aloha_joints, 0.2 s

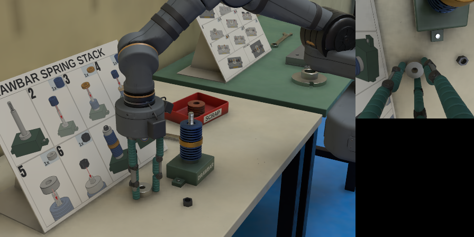R joints 13 -65 56 76 -15 56 -90, 493 323 17, 0 0 -100, -81 -59 0, 43. Torso joints 750. Camera -71 1151 631, 45 -79 -41, -87 -50 0
[0.223, -1.128, 0.970, 1.330, -0.257, 0.980, -1.563, 0.34, 0.750]

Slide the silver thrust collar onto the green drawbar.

[0.223, -1.128, 0.970, 1.330, -0.257, 0.980, -1.563, 0.03, 0.750]
